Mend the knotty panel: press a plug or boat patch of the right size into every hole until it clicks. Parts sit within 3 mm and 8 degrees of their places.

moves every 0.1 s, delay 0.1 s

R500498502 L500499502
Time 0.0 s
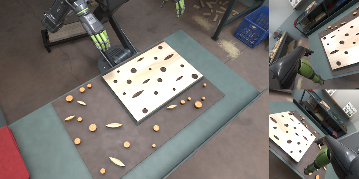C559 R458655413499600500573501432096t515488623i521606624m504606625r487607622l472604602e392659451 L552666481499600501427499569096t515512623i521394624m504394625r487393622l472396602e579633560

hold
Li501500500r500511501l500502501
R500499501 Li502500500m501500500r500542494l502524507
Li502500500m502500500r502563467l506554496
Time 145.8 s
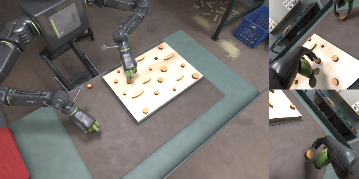C559 R445719329502600498584497446047t515516624i524578625m506578625r490540566l478539559e347661347 L484714402502600494462506592032t515477624i524430626m506429625r490460566l479461559e511674494

L449499491501506500500e492503464
L450499491501505500500e490504463
L449500491501505500500
L450500491500506500500
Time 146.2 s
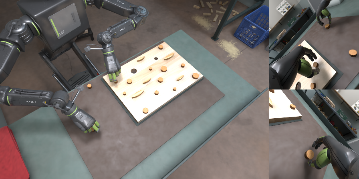C559 R445719329502600498584497446047t515516624i524578625m506578625r490540566l478539559e347661347 L461714398501600495470505595032t515477624i524430626m506429625r490460566l479461559e506675478

L449500491500506501500
L453500492501506501500
L463500494501506500500
L473502496500506500500
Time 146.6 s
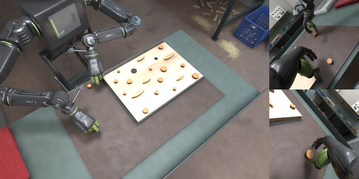C559 R445719329503600498584497446047t515516624i524578625m506578625r490540566l478539559e347660347 L440715394500600497479503598032t515477624i524430626m506429625r490460566l479461559e497678463

L481506498500505500500e492501489
L489509499500505501500
L495511500500504501500
L498509501
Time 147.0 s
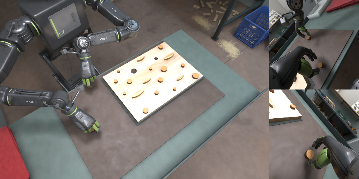C559 R445719329503600498584497446047t515516624i524578625m506578625r490540566l478539559e347660347 L432719393500600497487503599032t515477624i524430626m506429625r490460566l479461559e495680461

L500504501
L500500501500500500500
hold
hold
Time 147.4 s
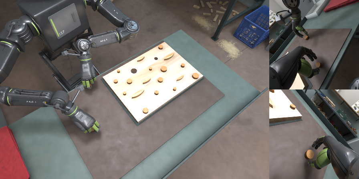C559 R445719329503600498584497446047t515516624i524578625m506578625r490540566l478539559e347660347 L432720393500600497487503599032t515477624i524430626m506429625r490460566l479461559e494680461

L500505502
L501510502
L501512501
R500499501 L500510501t500499500i500501500
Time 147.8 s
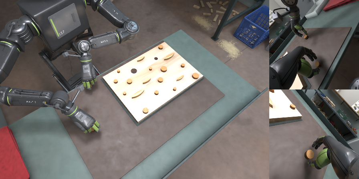C559 R445719329503600498584497446047t515516624i524578625m506578625r490540566l478539559e347660347 L432724393499600497488503599032t515477624i524430626m506429625r490460566l479461559e494682462

R500504501 L500507501t500492499i499504499m500503499r500500499l500500499
R500510501 L500504501t500495500i500506500m500505500r501500500l500499500
R500511501 L500502501t500496500i500505500l500500501
R500510501t500502500 Lt500497500i500504500m500504500l500500501
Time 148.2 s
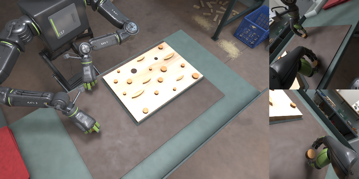C559 R445723329502600498584497446047t515516624i524578625m506578625r490540566l478539559e348662347 L432726393499600497487503599021t515471624i524436625m506434625r491460566l479461560e494684462

R499507502t501508499i500497500m500498500r500500499 Lt500499500i500501500m500501500
R499504501t500506500i500496500m500496500r499500500 L500498502t501484495i499508497m500507497r499500498l500500498
Rt500504500i500496500m500496500 L500493502t503474490i498513495m500511495r499500497l501500497
R500500501t500502500i500496500m500496500 L500488502t502484494i499509497m500507497
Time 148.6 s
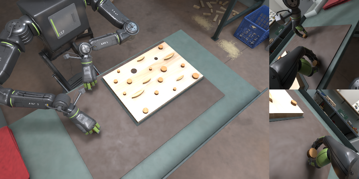C559 R445725328503600498584497446037t515522624i524574625m506574625r490540566l478539559e348663347 L433725393499600497487503599015t515467623i524437625m506437624r490460564l479461558e494683462

Rt500502500i500496500m500496500 L501481502500498500500t502486496i498509498r500500497l501499497
R500497502t500501500i500499500m500499500r501500500 L504474503500496500500t502484494i498511497m500508497r500500497e503485494
R500493502t501516496i499493499m500494498r501501498l501500499 L513474508500494500500t502482494l500500498
R500488501t503530490i498487497m499487496r500500497l501500497 L524479513500493499500t502484495i499510497m500507498r500500497l500500498
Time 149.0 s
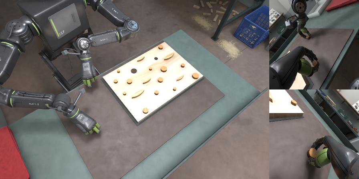C559 R445725329503600498584497446033t515524624i524572625m506572625r490540565l478539559e348663347 L435716394500600497482503598015t515467623i524438625m506437624r490460561l479460555e496678462

R501480503500499500500t503533488i498484496m499485495r500500497 L535486519500492500500t502486495i498509497m499506498l500500498
R503473506500498499500t502528490i499485496m499486495r500500497l501500497 L544492524500492500500t502487496i498508497m499505498r500499497l500499498
R507474513500497500500t502526491r500500497 L547496526500493500500t502489497i498507498l500499498
R513478522500497500500t501522493i499487497m500488496r500500497l501501498 L547498526500493500500i499507498m500504499r500499498e520492548
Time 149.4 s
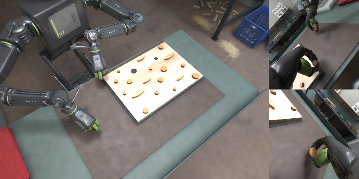C559 R447714332503600499586497448030t516526624i524571625m505571625r490540561l479539555e348660347 L456712405500600497469503595016t515468624i523437625m506437624r490459557l478459552e505676477

R519486533500496500500t501518495i498490498m501491497r500500497l500500498 L548499525500493500500t501489497r500499499l500499498
R523492540500496500500t500514496i498492498m501492498l500500498 L548499525500493500500
R524497544500496500500t500511498i499493499m500494499r500501497l500500498e530500499 L547499525501492500500
R525498545500496500500t500510498i499494499m500495499l500501498e530499499 L547498525500492499500t501490497r500499499
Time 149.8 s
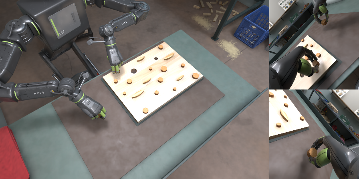C559 R456711347503600499588497453031t515525624i524572625m506571625r491540558l479540553e357659346 L475712414500600498460502591016t515468624i524437625m506437625r490458557l478458551e511672499

R525498543500496500500t500510498 L547499525500493499500t501491497i499506498
R524498543500497500500r499501499l500501499 L547499525500493500500t501491498m500503499r500499499e499489544
R524497544500497500500t500510498l500501499 L547499525500492500500e496488541
R524500544500496500500 L547500525500492500500t501490497e494491538
